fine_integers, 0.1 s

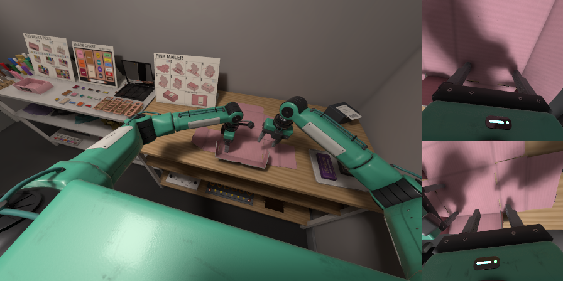R 599 -120 96, 0 15 -99, 0 -99 -15, 60. L 611 56 15, 0 0 -100, -100 0 0, 99. Base. Camera 123 20 638, 60 16 -78, 27 -96 0
59944,-12020,9604,-29865,29,35,5950,61075,5578,1470,22196,-22204,37,9921,0,0,0

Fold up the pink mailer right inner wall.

60697,-14991,8620,-29610,13,28,6062,61047,5653,-425,22137,-22264,31,9957,0,2,-1
